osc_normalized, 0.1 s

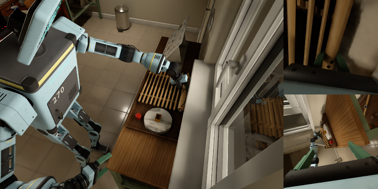R 404 -249 958, 42 83 -37, -17 -33 -93, 110. L 709 399 860, 51 5 -86, 86 -3 51, 37. Base. Camera 642 -460 1815, -17 60 -78, 96 27 -1

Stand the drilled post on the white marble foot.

[0.000, 0.000, 0.000, 0.000, 0.000, 0.000, -1.00, -0.006, -0.001, 0.012, -0.007, -0.028, -0.001, 0.98, 0.000, 0.000, 0.000]
